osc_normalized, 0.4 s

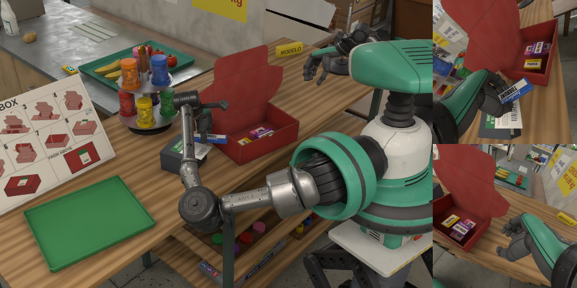R 530 -231 1085, -6 34 -94, 98 17 0, 33, tips 15 23 124, 21 71 126, 4 71 125, -12 71 122, -27 73 109. L 544 211 1009, -4 -8 -100, -72 69 -3, 32, tips 15 -24 124, 21 -71 125, 4 -71 125, -12 -69 122, -27 -69 110. Base. Camera -465 850 1820, 68 -46 -58, -56 -83 -1

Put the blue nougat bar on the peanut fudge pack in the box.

[0.000, 0.000, 0.000, 0.000, 0.000, 0.000, 0.30, 0.000, 0.000, 0.000, 0.000, 0.000, 0.000, 0.000, 0.000, 0.000, 0.000, 0.000, 0.000, 0.000, 0.000, 0.000, 0.032, -0.371, -0.002, -0.002, -0.005, -0.453, 0.65, 0.000, 0.000, 0.000, 0.000, 0.000, 0.000, 0.000, 0.000, 0.000, 0.000, 0.000, 0.000, 0.000, 0.000, 0.000, 0.000, 0.000, 0.000]
